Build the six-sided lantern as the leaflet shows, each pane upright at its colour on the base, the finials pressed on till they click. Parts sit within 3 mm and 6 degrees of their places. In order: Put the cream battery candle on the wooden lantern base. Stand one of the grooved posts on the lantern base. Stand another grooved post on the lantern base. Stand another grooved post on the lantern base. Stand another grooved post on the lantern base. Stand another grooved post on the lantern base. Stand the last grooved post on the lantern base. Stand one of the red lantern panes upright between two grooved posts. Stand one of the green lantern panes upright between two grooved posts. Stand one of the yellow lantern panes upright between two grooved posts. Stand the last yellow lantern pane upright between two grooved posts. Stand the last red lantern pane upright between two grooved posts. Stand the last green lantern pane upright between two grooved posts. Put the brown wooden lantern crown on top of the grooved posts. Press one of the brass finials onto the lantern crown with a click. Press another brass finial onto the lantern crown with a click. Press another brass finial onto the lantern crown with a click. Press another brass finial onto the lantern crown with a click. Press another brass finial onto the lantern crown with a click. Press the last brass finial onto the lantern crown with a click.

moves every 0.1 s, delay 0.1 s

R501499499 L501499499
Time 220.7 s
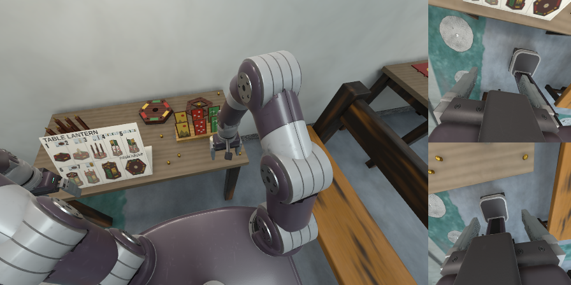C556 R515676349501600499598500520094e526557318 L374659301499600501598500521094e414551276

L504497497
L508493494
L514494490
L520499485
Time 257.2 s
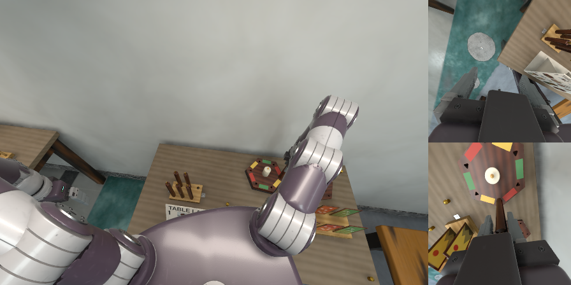C556 R597722356499600501529500596034e585598337 L382662295500600500598500521094e417549273

hold
hold
hold
hold
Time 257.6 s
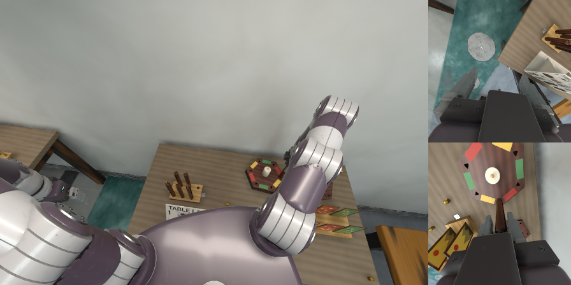C556 R597722356500600501529500596034e585598337 L382662295500600500598500521094e417549273

R499497499500500500504
R499486499
R500474499
R498469499500501500500
R493469498500504500500
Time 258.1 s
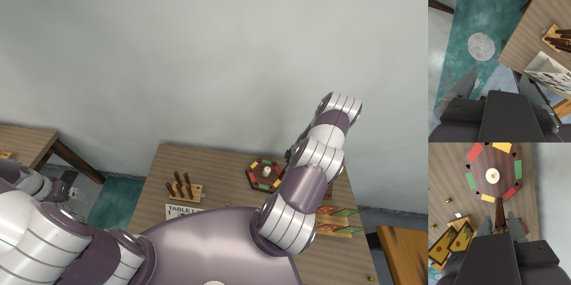C556 R597717356500600501529499596038e584593336 L382662295500600500598500521094e417549273

R478471496500514500500
R463473495500525501500
R451478495500532501500
R445481494499535501500
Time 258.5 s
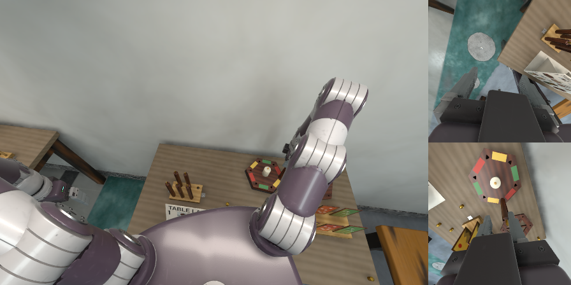C556 R589704356500600501547499588038e577581334 L382662295500600500598500521094e417549273

R444484493499537501500
R444486493500537502500
R444488492500537502500
R444488493500537502500
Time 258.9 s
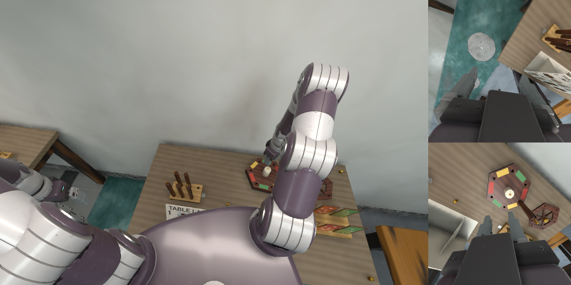C556 R566697353501600501585499552038e561572335 L382662295500600500598500521094e418549273

R444490494500537502500
R444492494499537501500
R444493494499537501500
R443494493500537502500
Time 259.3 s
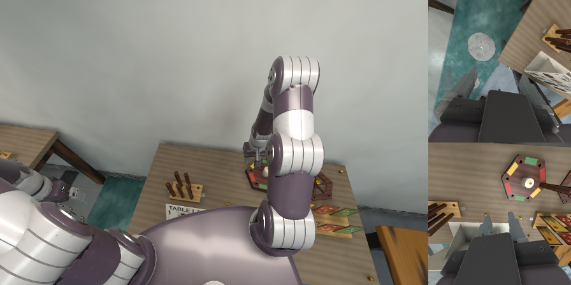C556 R543693351501600501600499501038e543567335 L382662295500600500598500521094e418549273

R443496493500537502500
R444498493500536502500
R444500493500536502500
R444501493500537502500
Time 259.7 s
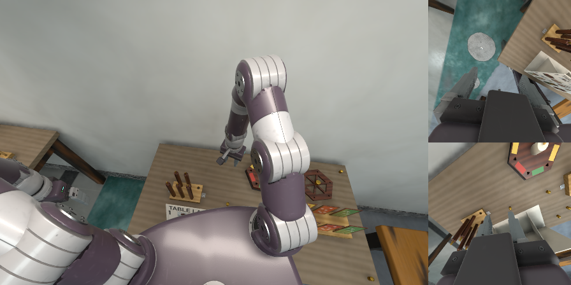C556 R520691349501600500586499449038e525566331 L382662295500600500598500521094e418549273

R443502494500537502500
R444504493499537502500
R444507493499537502500
R444510493500537502500
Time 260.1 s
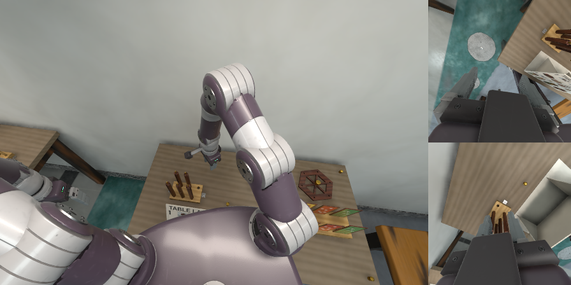C556 R496693347501600500548500412038e509569326 L382662295500600500598500521094e418549273

R446516493500536501500
R451522494500533501500
R466525496500523502500
R482523497500512502500
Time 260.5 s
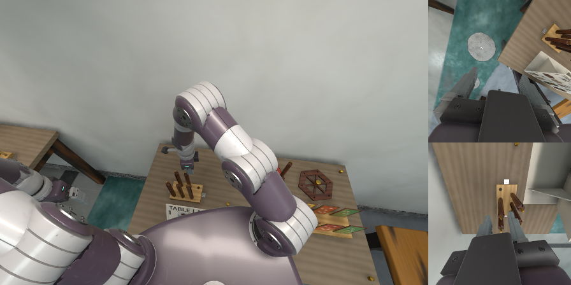C556 R474699345502600500498500400038e494578323 L382662295500600500598500521094e418549273

R494514498500505502500
R499505499
hold
hold
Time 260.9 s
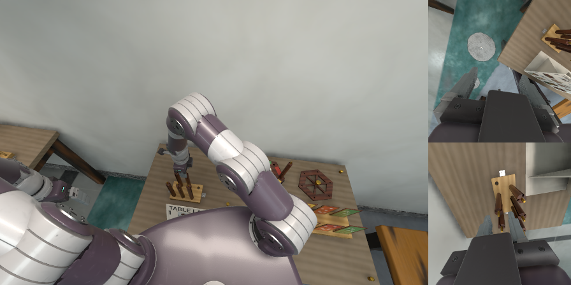C556 R469706344500600500487500401038e491585323 L382662295500600500598500520094e419549273

hold
hold
hold
R502499500
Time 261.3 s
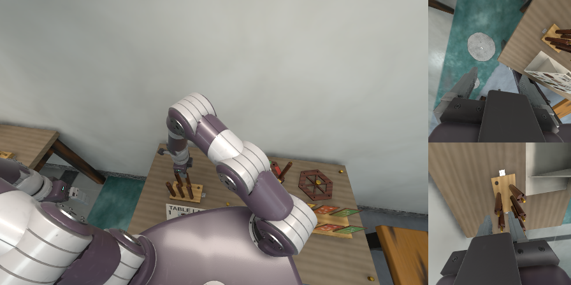C556 R469706344500600500487500401038e491585323 L382662295500600500598500521094e419549273

hold
R502499499
hold
hold
hold
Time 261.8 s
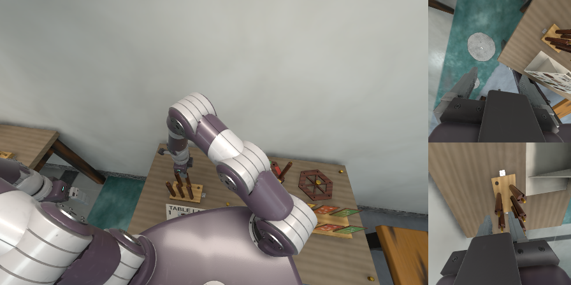C556 R469706344500600500487500401038e491585323 L382662295500600500598500521094e418549273

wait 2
R502511500500498500500
R502523501500497499500
R502530500
R501531500501499500500
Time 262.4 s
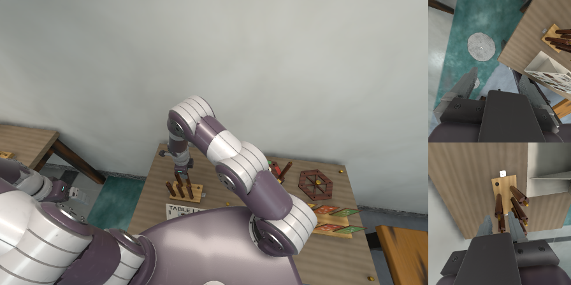C556 R470711345501600500489500401038e490589325 L382662295500600500598500521094e418549273

R501528499
R501522499
R501512499500500501500
R502504499
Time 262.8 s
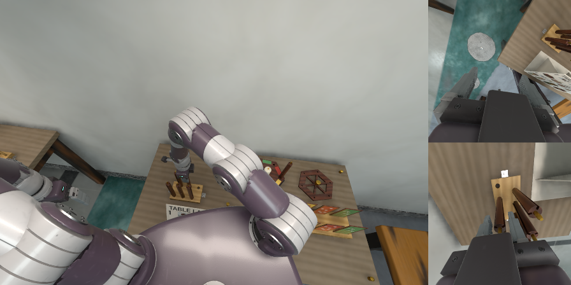C556 R470723344501600500490500400038e488600326 L382662295500600500598500521094e419549273

hold
hold
R501499500500500500462
hold
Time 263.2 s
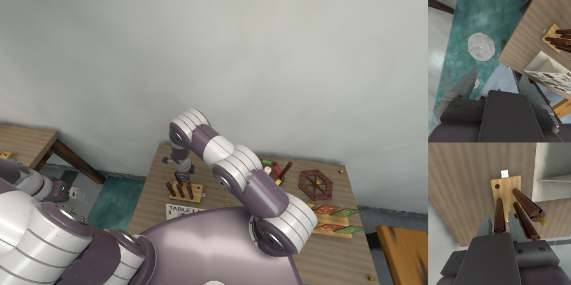C556 R470724344500600500490500400038e488601327 L382662295500600500598500521094e418549273

hold
R501499499
hold
hold
R501490499
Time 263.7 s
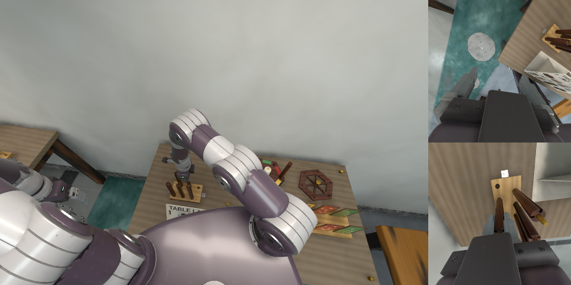C556 R470724344501600500490500400021e488601327 L382662295500600500598500521094e418549273

R502481499
R504479500
R510483503500500500500
R524488510500501500500
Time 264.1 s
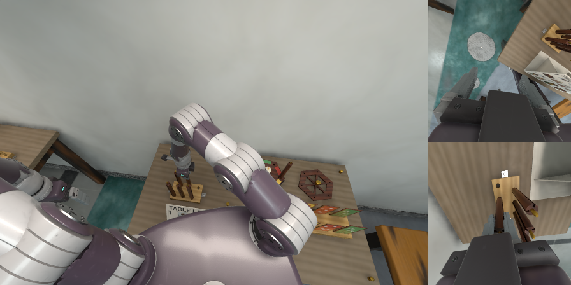C556 R471717345500600500490500400021e489595326 L382662295500600500598500521094e419549273

R538492517
R550494521500501500500
R555495524500502499500
R557496524
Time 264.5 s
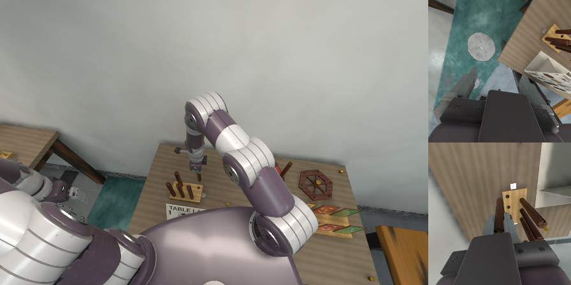C556 R487714352499600500489500401021e499590332 L382662295500600500598500521094e419549273

R557497524501502499500
R558496523
R559497521500502499500
R559497519500502499500
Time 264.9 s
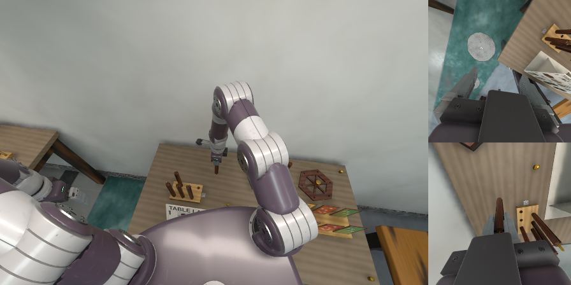C556 R510713362500600500486500401021e516589341 L382662295500600500598500521094e418549273

R560497518
R561496517501502499500
R561496515
R561496512500502499500
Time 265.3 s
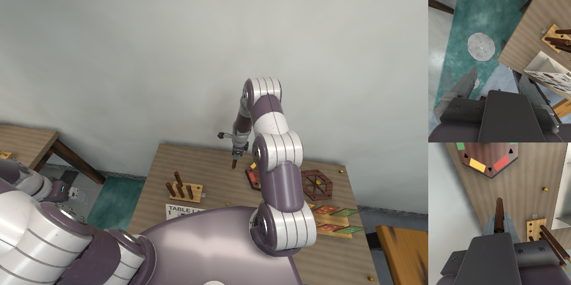C556 R535712369500600500483500401021e534588345 L382662295500600500598500521094e418549273

R561497510
R561497509500502499500
R562497507
R562497506501502499500
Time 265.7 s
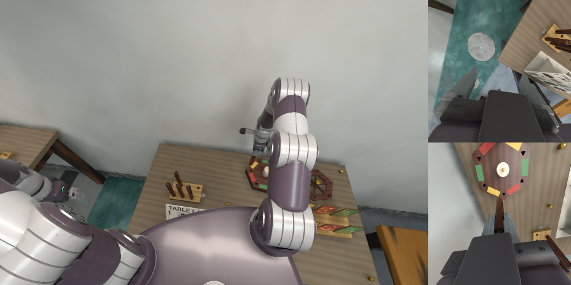C556 R560711373500600500481499402021e553589345 L382662295500600500598500521094e418549273

R561498506
R559501506500502499500
R554503505
R539507503500501499500
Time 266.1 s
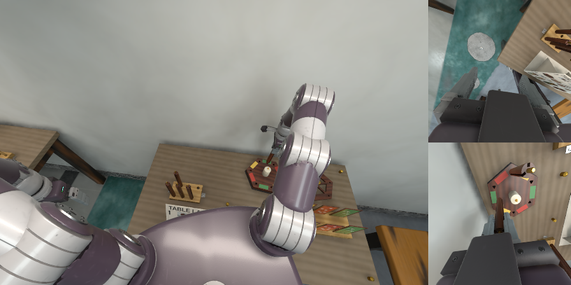C556 R584711376499600500478500402021e569593343 L382662295500600500598500521094e418549273

R521509502
R508506501
hold
hold
